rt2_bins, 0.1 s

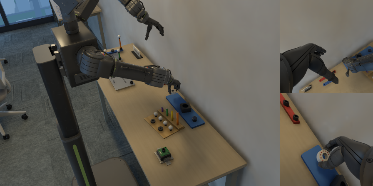R 581 -17 75, 0 0 -100, 95 30 0, 34, tips 13 12 104, 20 59 105, 5 59 105, -8 34 51, -17 33 45. L 474 -15 482, 0 0 -100, -100 0 0, 81, tips 13 10 103, 18 -89 104, 3 -90 105, -11 -90 102, -24 -88 86. Base. Camera -116 -1227 1079, 29 76 -58, 90 -42 -9

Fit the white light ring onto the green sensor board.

0 127 126 145 127 128 138 195 128 128 128 128 128 128 128 128 128 128 128 127 128 128 128 128 128 128 128 128 128 0 128 128 128 128 128 128 128 128 128 128 128 128 128 128 128 128 128 128
